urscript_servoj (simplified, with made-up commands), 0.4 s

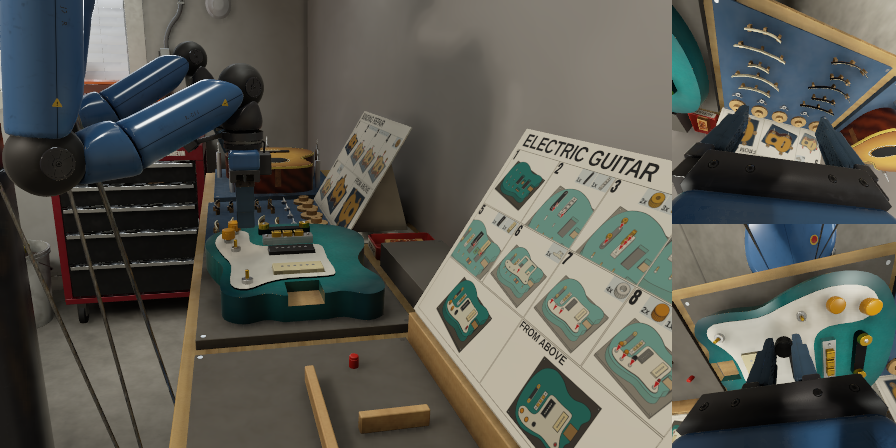R joints -24 -14 126 -1 -112 32, 312 -112 996, 0 -1 -100, 14 99 -1, 24. L joints 21 -21 140 8 -98 -18, 352 286 1056, 37 0 -93, 0 100 0, 94. Torso joints 830. Base. Camera 151 -1036 1260, 32 90 -28, 94 -33 1
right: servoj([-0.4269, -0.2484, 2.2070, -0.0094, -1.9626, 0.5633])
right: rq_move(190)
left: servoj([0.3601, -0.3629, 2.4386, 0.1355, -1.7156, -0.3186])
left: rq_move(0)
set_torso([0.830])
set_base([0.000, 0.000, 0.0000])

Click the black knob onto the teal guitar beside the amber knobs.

right: servoj([-0.5577, -0.2313, 2.1902, 0.0030, -1.9622, 0.6992])
right: rq_move(214)
set_base([0.000, 0.000, 0.0001])
